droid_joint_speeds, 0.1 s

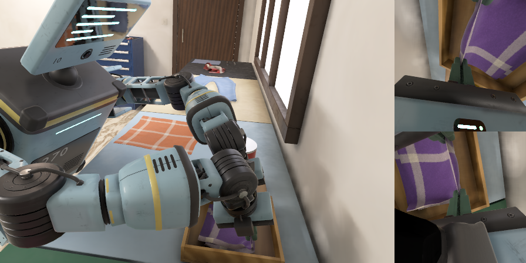R joints 125 17 -87 57 100 -70 -66, 704 -68 57, 21 38 -90, 93 20 30, 3. L joints 136 -4 -108 52 85 -87 -20, 679 38 62, 33 30 -90, -90 -20 -39, 3. Torso joints 316. Base. Camera 737 -529 498, -32 85 -41, 93 37 5

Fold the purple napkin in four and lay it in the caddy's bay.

[-0.11, -0.08, -0.24, -0.19, 0.14, 0.34, -0.16, 0.84, -0.21, -0.08, -0.13, -0.16, -0.15, 0.17, 0.03, 0.83, 0.010, 0.000, 0.000, 0.00]
